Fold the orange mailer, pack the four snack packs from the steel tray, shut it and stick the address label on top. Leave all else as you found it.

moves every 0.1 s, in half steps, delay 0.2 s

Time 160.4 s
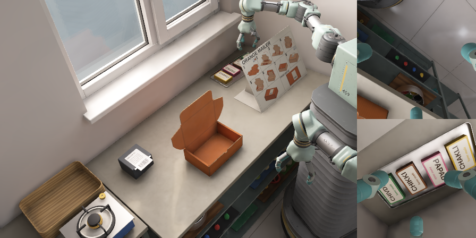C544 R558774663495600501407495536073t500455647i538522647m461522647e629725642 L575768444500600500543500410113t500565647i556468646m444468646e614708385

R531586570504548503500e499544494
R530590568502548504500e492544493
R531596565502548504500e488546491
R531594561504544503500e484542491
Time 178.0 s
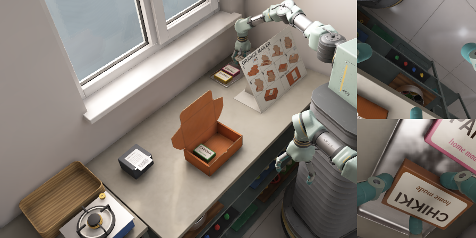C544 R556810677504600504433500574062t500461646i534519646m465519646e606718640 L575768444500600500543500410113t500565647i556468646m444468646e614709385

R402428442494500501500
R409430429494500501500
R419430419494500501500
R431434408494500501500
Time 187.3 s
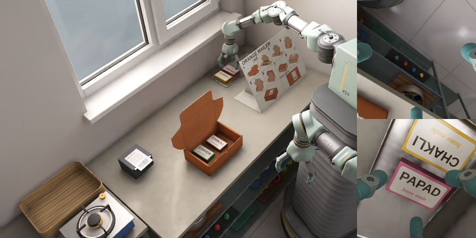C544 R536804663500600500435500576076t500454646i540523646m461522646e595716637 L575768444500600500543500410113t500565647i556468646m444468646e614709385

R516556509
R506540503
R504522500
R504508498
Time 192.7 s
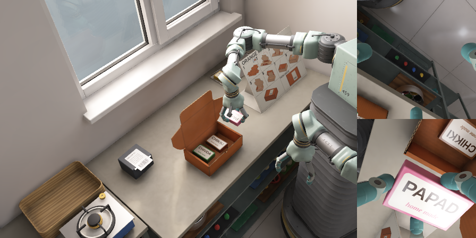C544 R527780528510599506431502572062t500463646i534520646m466520646e546719590 L575768444500600500543500410113t500565647i556468646m444468646e613708385

R389530447494500510500e480544413
R384528452494500510500e480538406
R390532458496498509500e485536401
R421550473
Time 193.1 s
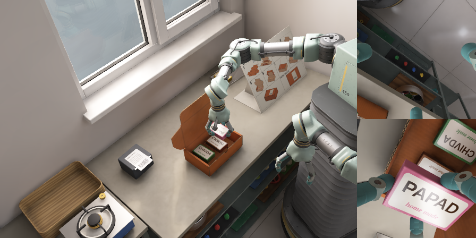C544 R509787516505600502430501572062t500463646i534520646m466520646e541725575 L575768444500600500543500410113t500565647i556468646m444468646e613708385

R462572489498498505500m516495496
R491590500
R500592504
R502574504
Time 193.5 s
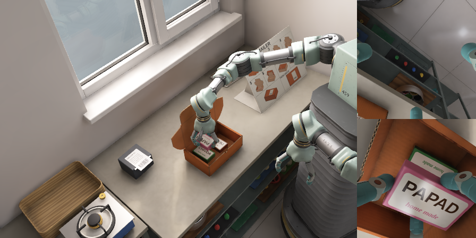C544 R493796509502600501430501571062t500463646i534520646m466520646e540732562 L575768444500600500543500410113t500565647i556468646m444468646e613708385

R504552503t500504499i488496497m512497497
R503528501t500501499i496499499m504499499
R503512501t500499500i501500500m499500500
Rt500498500i502501500m498501500
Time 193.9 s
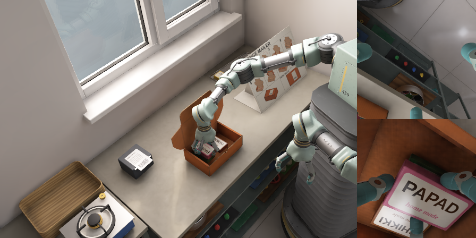C544 R493811510501600500430500571062t500463646i535520646m466520646e542740560 L575768444500600500543500410113t500565647i556468646m444468646e613708385

Rt500497500i503502500m498502500
Rt500496500i503502500m497502500
Rt500493500i505503500m495503500
Ri503502500m496502500
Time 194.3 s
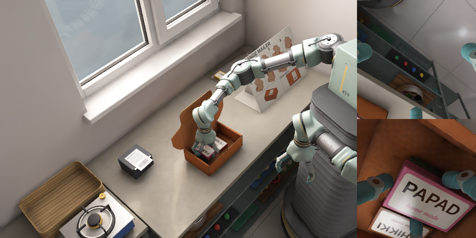C544 R493812510500600500430500571067t500461646i537521646m464521646e542741560 L576768444500600500543500410113t500565647i556468646m444468646e613708385

Rt500496501
hold
hold
Rm500500501
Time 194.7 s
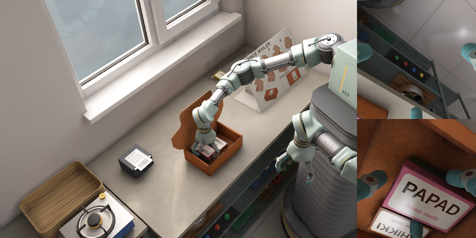C544 R493813510500600500430500571078t500453647i541523646m459523647e542741560 L575768444500600500543500410113t500565647i556468646m444468646e613708385

hold
R503496501
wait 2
R503466501
R503436501t500501500i499499501m502499500
R503398501m501500500
R505382502i499500500
R513372511501502502500
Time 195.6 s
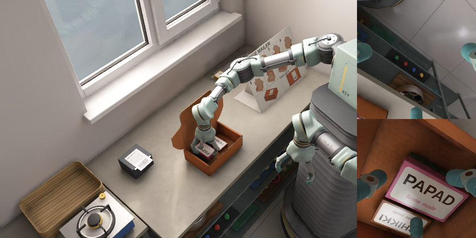C544 R493806510500600500430500571077t500453647i540523647m460523647e541739561 L575768444500600500543500410113t500565647i556468646m444468646e613708385

R524370523502502504500
R531370536505500504500
R534370541506500506500
R534374545506500506500
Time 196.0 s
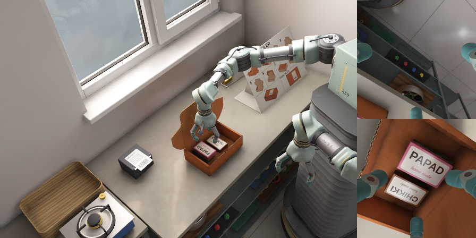C544 R496782513498600501430498571076t500454647i540523647m460523647e540724570 L575768444500600500543500410113t500565647i556468646m444468646e613708385

R534376550506500506500
R536382558505500504500
R537388567506502506500
R538400582506502506500
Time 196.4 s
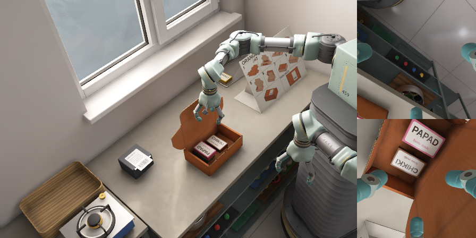C544 R500763521494600504430493571076t500454647i540523646m460523647e541713577 L575768444500600500543500410113t500565647i556468646m444468646e613708385

R538412593506502506500
R537438610505500504500
R536464619505502504500e548498588
R533494626
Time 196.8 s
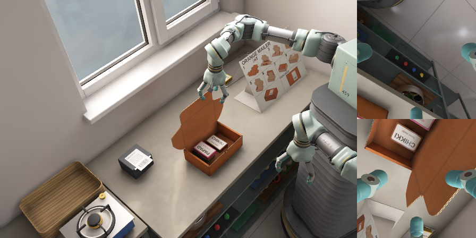C544 R506746535490599507431488572076t500454647i540523646m460523647e547702589 L575768444500600500543500410113t500565647i556468646m444468646e613708385

R528516626504502503500
R522538623
R520552619
R518562616
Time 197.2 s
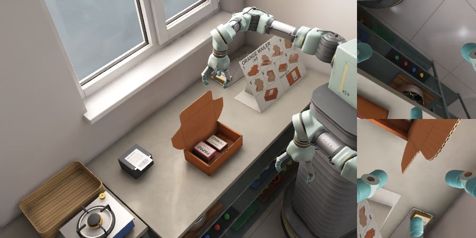C544 R511746558488599508432486572076t500454647i540523646m460523647e557703607 L575768444500600500543500410113t500565647i556468646m444468646e613708385

R519566613499502498500
R517572609
R514574609499502498500
R513576607499500498500
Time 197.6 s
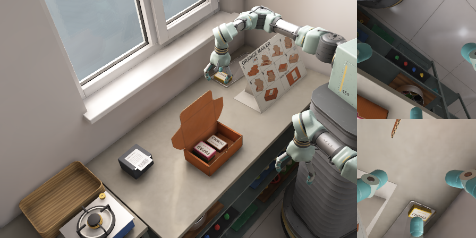C544 R515759580489599508432487572076t500454647i540523646m460523647e572712623 L575768444500600500543500410113t500565647i556468646m444468646e614708385

R513576607498500496500
R515578606498502496500
R515578606496502497500
R515576606496502497500
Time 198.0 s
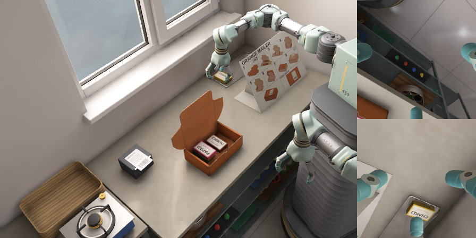C544 R516771597491599507432488573076t500454647i540523646m460523647e581714629 L575768444500600500543500410113t500565647i556468646m444468646e614708385

R514574609495500496500
R514572609497500495500
R516572612497500495500
R518570611497500495500
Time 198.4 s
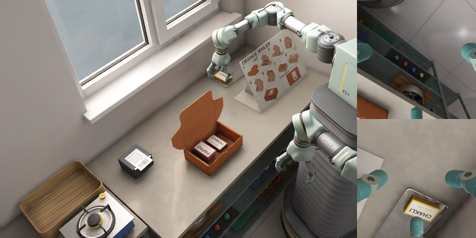C544 R518785616494600505433492574076t500454647i540523646m460523647e589715634 L575768444500600500543500410113t500565647i556468646m444468646e614709385

R519566613494500494500
R520560615494500494500
R519554610494500494500
R516536578
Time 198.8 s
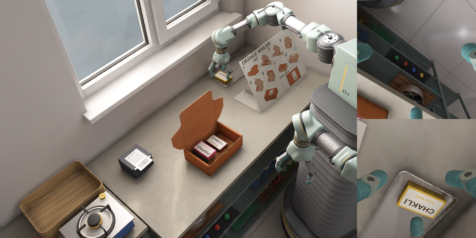C544 R521798636498600502433497574076t500454647i540523646m460523647e590716634 L575768444500600500543500410113t500565647i556468646m444468646e614709385

hold
hold
hold
hold
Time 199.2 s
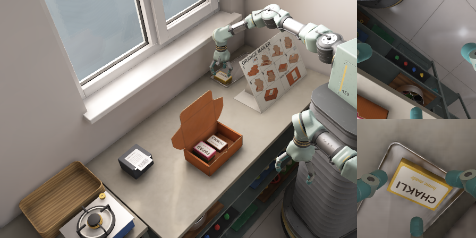C544 R523805649500600500433500574076t500454647i540523646m460523647e587718633 L575768444500600500543500410113t500565647i556468646m444468646e614709385

hold
hold
hold
hold
R514520508500498500500
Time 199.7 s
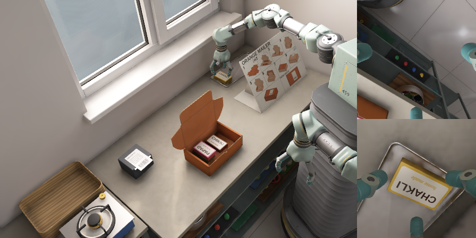C544 R523804648500600500433500574076t500454647i540523646m460523647e587718633 L575768444500600500543500410113t500565647i556468646m444468646e614709385

R523544517500494500500
R524560519
R513558511
R504540503
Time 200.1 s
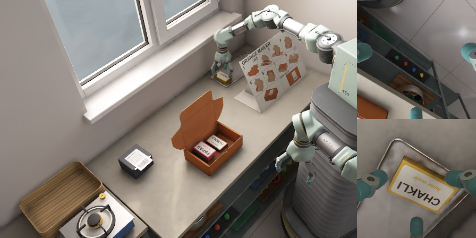C544 R526811651500600500431500572076t500454647i540523646m460523647e586719632 L575768444500600500543500410113t500565647i556468646m444468646e614709385

R502524499
R504508498
hold
hold
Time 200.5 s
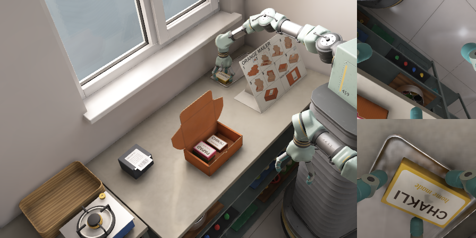C544 R526817651500600500431500572076t500454647i540523646m460523647e583721630 L575768444500600500543500410113t500565647i556468646m444468646e614709385

Rt500504500i497498501m504498500
R502498499t500511500i490494501m510494500
Rt500504499i495497500m505497499
Rt500507499i489494498m509494498
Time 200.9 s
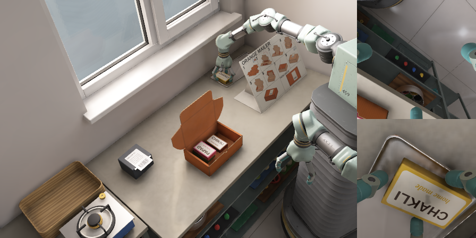C544 R526817651500600500431500572069t500458647i538522647m464521647e583721630 L575768444500600500543500410113t500565647i556468646m444468646e614709385

Rt500509497i486492496m513492496
Rt500510497i486493496m514493496
Rt500509498
hold
R504494498
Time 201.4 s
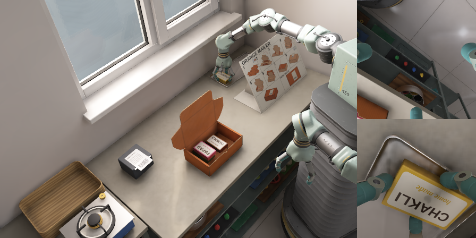C544 R526817651500600500431500572062t500462646i535519646m466519646e583721630 L575768444500600500543500410113t500565647i556468646m444468646e614709385

R504484498
R502472499
R502458499
R502454499
R504464498
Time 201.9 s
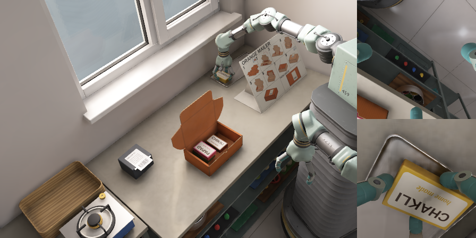C544 R526814651500600500431500572062t500462646i535519646m466519646e585720631 L575768444500600500543500410113t500565647i556468646m444468646e614709385

R504480498
hold
Ri486495497m514495497
hold
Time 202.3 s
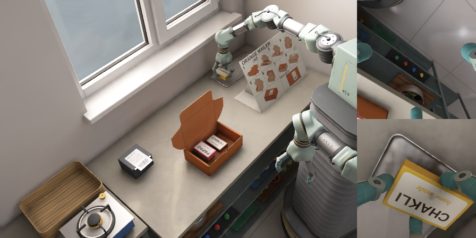C544 R526810651500600500431500572062t500462646i535519646m466519646e586718632 L575768444500600500543500410113t500565647i556468646m444468646e614709385

R502492492
R500474459501500497500
R496452422500500496500
R496436393501500493500
R498430385501500493500
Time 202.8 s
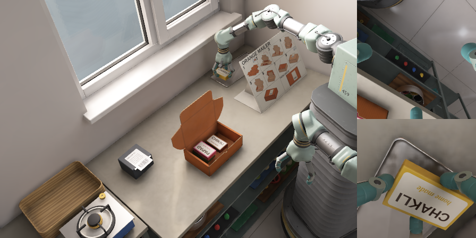C544 R526807646501600500431501572062t500463646i534519646m466519646e588717633 L575768444500600500543500410113t500565647i556468646m444468646e614709385

R503430382501500493500
R506432383499500494500
R511434382499500494500
R515438382498500492500
